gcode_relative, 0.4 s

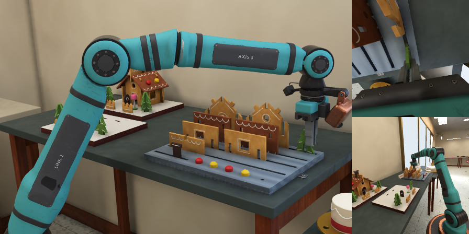R 772 -423 49, 0 0 -100, 97 23 0, 7. Camera -232 -1210 474, 55 79 -27, 81 -58 -4

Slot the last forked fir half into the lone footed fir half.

G91 G1 X-0.3 Y0.7 Z9.5 A0.0 B0.0 C0.0 S7.7
